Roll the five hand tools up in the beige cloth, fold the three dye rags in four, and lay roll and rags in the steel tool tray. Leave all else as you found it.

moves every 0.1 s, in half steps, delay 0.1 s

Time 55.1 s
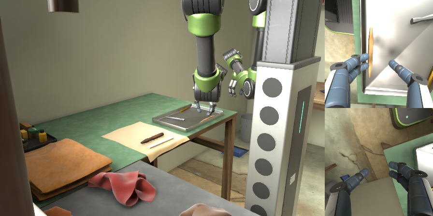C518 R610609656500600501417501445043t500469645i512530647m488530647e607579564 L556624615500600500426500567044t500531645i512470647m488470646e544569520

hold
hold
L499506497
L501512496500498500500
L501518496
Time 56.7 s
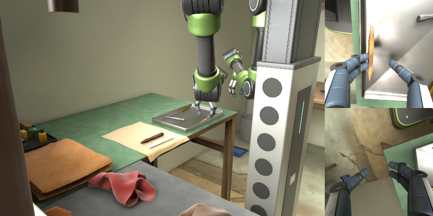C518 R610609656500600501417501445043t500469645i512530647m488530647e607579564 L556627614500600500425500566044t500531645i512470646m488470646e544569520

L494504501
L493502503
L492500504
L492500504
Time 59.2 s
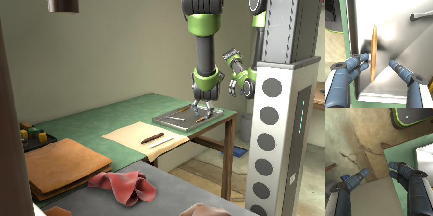C518 R610609656500600501417501445043t500469645i512530647m488530647e607579564 L553629617500600500425500566044t500531645i512469647m488470646e543568522

L502504497500500500500
hold
hold
hold
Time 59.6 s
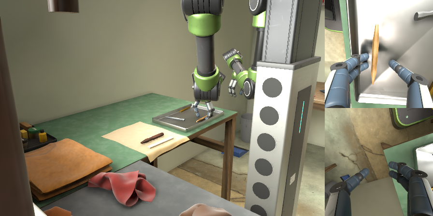C518 R610609656500600501417501445043t500469645i512530647m488530647e607579564 L554630617500600500425500566044t500531645i512470647m488470646e543568522

Lt500496500i500505499m500504500
Li500505500
Lt500496500i500505500m500504500
Lt500496500i500505500m500504500
Lt500496500i500505500m500504500
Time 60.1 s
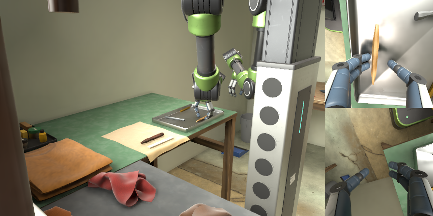C518 R610609656500600501417501445043t500469645i512530647m488530647e607579564 L554630617500600500425500566037t500528645i512474647m488473646e543568522

Lt500496500i500505500m500504500
Lt500496500i500505500m500504500
Lt500496500i500505500m500504500
Lt500496500i500505500m500504500
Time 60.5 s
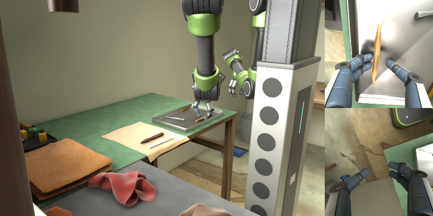C518 R610609656500600501417501445043t500469645i512530647m488530647e607579564 L554630617500600500425500566027t500523645i512479647m488478646e543568522

Lt500496500i500505500m500504500
Lt500496500i500505500m500504500
Lt500496500i500505500m500504500
Lt500496500i500505500m500504500
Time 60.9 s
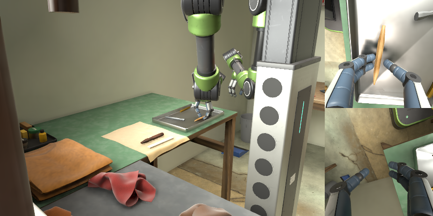C518 R610609656500600501417501445043t500469645i512530647m488530647e607579564 L554630617500600500425500566017t500518645i512485647m488482646e543568522

Lt500496500i500505500m500504500
Lt500496500i500505500m500504500
Lt500501500i500500499m500504500
Lt500499499i500502499m500501500
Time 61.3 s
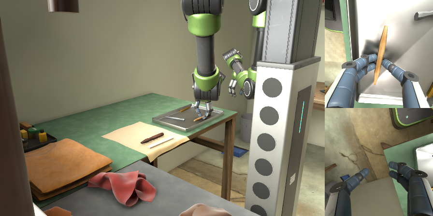C518 R610609656500600501417501445043t500469645i512530647m488530647e607579564 L554630617500600500425500566010t500515646i512488647m488486646e543568522

L498500499t500494498i500505498m500502499
Lt500490497i500508498m500505498
Lt500489496i500509497m500507497
Lm500508497
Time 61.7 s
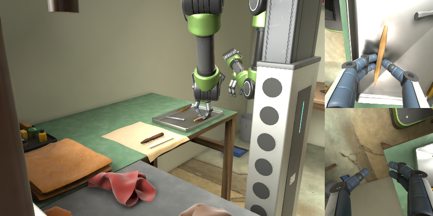C518 R610609656500600501417501445043t500469645i512530647m488530647e607579564 L554630617500600500425500566009t500514645i512489647m488487646e543568522

Li500510496
hold
hold
L498488496
L496474492
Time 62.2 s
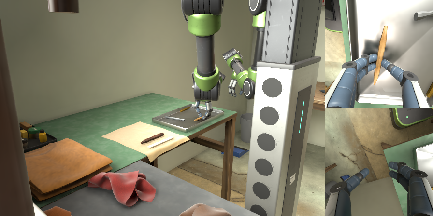C518 R610609656500600501417501445043t500469645i512530647m488530647e607579564 L554630617500600500425500566008t500513645i512489647m488487646e543568522

L486456478
L474446460t500496499i500505499m500504499
L457450439499500502500t500498500i500502500
L443462424t500504504i500498503m500498503
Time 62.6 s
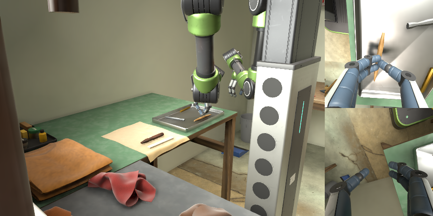C518 R610609656500600500417500445043t500469645i512530647m488530647e607579564 L551624613500600501425500566000t500506642i512496644m488494644e542570519

L446480427t500501503i500500502m500500502
L464492451t500500502m500501502
Lt500501500i500501500m500499500
Lt500496498i500504498m500503499
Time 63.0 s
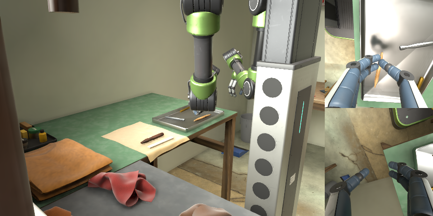C518 R609609655500600501417501445043t500469645i512530647m488530647e607579564 L543620603500600500425500566000t500507645i512495647m488493647e538575508

Lt500492496i500507497m500506497
Lt500489496i500508497m500508497
Li500507497
Lt500499500i500501500m500500501
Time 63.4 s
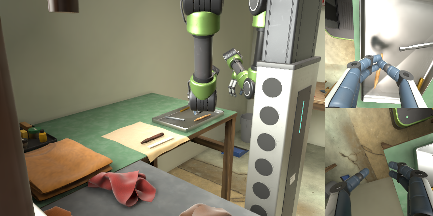C518 R610609656500600501417501445043t500469645i512530647m488530647e607579564 L543620603499600500425500566000t500504644i512497646m488496645e538575508

Lt500517506i500480506m500480507
Lt500549507i500457507m500457507
Lt500558503i500443502m500448503
Lt500547497i500449496m500449495
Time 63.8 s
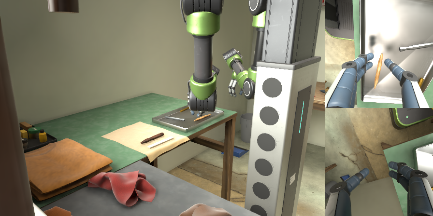C518 R610609656500600501417501445043t500469645i512530647m488530647e607579564 L543620603499600500425500566046t500533652i512470653m488469653e538575508

Lt500528494i500469494
Lt500516496i500482495m500481495
Lt500509497
Lt500503499i500498499m500499499
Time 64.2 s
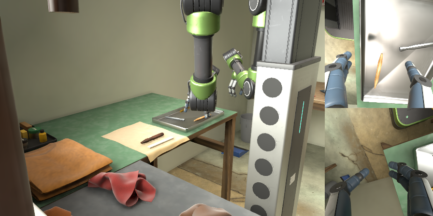C518 R610609656500600501417501445043t500469645i512530647m488530647e607579564 L543620603499600500425500566126t500573647i512429648m488428647e538575508

Lt500490499i500509499m500510499
L501498498t500489500i500511500m500511500
L502500501t500490499i500510499m500510499
L505500503t500490499i500510499m500511499
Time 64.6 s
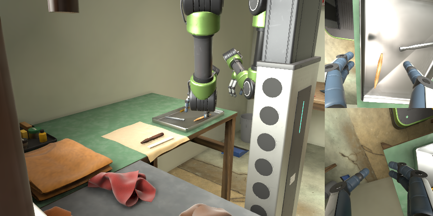C518 R610609656500600501417501445043t500469645i512530647m488530647e607579564 L543620603499600500425500566110t500564646i512437647m488437647e538575508

L505500506500502500500t500489500i500511500m500511500
L509500508t500488500i500512500m500512500
L509500508t500488500i500512499m500513498
L510500510500502500500t500488495i500511495m500512494
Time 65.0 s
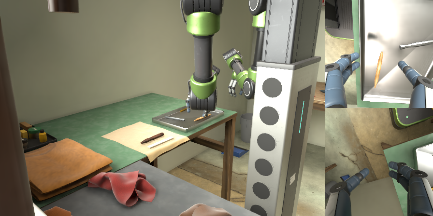C518 R610609656500600501417501445043t500469645i512530647m488530647e607579564 L544621604499600500425500566084t500552646i512450647m488450647e538574509

L510500510t500488490i500512489m500513488
L510500510501502498500t500487485i500513485m500512486
L510500510501502498500t500488488i500511489m500511490
L510500510t500489493i500510494m500510495
